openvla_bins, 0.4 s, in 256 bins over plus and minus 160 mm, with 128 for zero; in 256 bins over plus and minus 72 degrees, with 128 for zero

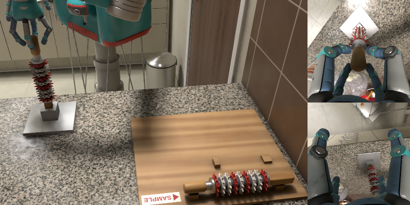R -431 -311 1089, 0 81 59, 71 41 -57, 126, tips 0 -73 123, 72 0 123, 0 72 123, -72 0 123. L -350 -177 916, -1 81 59, 99 -7 12, 41, tips 0 27 123, 27 0 123, 0 -27 123, -27 0 123. Base. Camera 1568, 0 -81 -59

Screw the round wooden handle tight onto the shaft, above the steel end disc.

128 128 128 128 128 128 255 128 128 128 128 128 128 128 128 128 128 128 128 128 127 128 128 87 96 84 128 128 128 128 128 128 128 128 128 128 128 128 128 128 128
